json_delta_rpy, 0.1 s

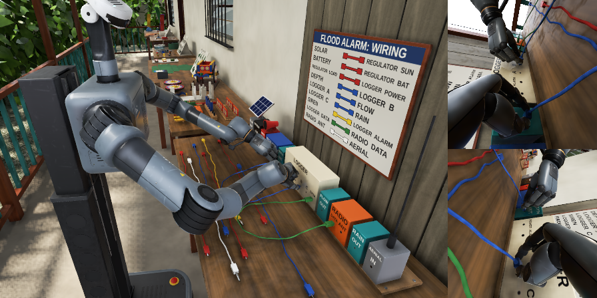R 659 -19 880, 66 7 -74, 11 98 19, 0, tips 13 36 123, 24 58 124, 6 45 64, -14 43 57. L 632 173 881, 67 7 -74, -30 93 -19, 1, tips 14 -33 123, 24 -57 125, 6 -45 64, -14 -43 57. Base. Camera 290 -891 1499, 10 89 -45, 99 -12 -1

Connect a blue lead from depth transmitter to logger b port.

{"right": {"position": {"x": 3.6, "y": -0.1, "z": -0.3}, "rotation": {"roll": 0.1, "pitch": 0.0, "yaw": -0.3}}, "left": {"position": {"x": 3.2, "y": 0.7, "z": -0.8}, "rotation": {"roll": 0.0, "pitch": 0.0, "yaw": 0.2}, "grip": 0.00}}
